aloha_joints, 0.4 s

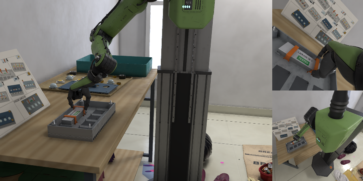R joints -32 44 118 -101 115, 218 -449 56, -6 -8 -99, -11 -99 8, 27, tips 14 17 124, 16 74 126, 6 45 63, -10 43 56. Torso joints 799. Base. Camera 1315 -109 461, -95 -9 -28, -10 100 2
[-0.566, 0.759, 2.064, -1.762, 2.004, 0.29, 0.014, 0.017, 0.124, 0.016, 0.074, 0.126, 0.006, 0.045, 0.063, -0.010, 0.043, 0.056, 0.799, 0.000, 0.000, 0.000]

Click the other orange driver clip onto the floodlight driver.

[-0.565, 0.754, 2.056, -1.758, 2.007, 0.12, 0.015, 0.032, 0.122, 0.017, 0.060, 0.123, 0.007, 0.045, 0.063, -0.010, 0.043, 0.056, 0.799, 0.000, 0.000, 0.000]
